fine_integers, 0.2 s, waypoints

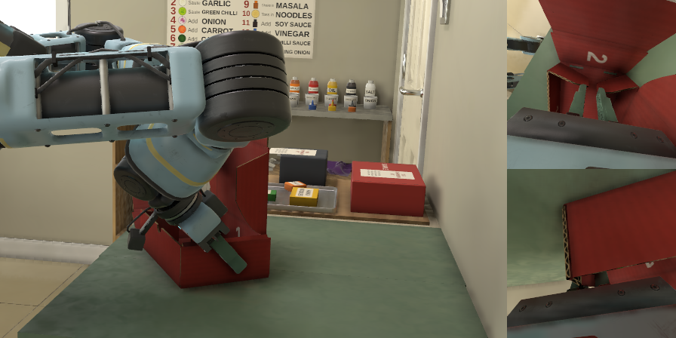R 489 -43 832, 67 6 -74, -8 100 2, 11. L 457 147 862, 1 -1 -100, 100 5 1, 21. Base. Camera 161 -1016 1192, 33 92 -20, 94 -33 4
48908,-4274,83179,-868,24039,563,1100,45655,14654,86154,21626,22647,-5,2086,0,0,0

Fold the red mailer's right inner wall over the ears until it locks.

49200,-4704,81288,-736,24143,306,661,45581,14892,85194,21710,22715,-60,2227,-9,1,0
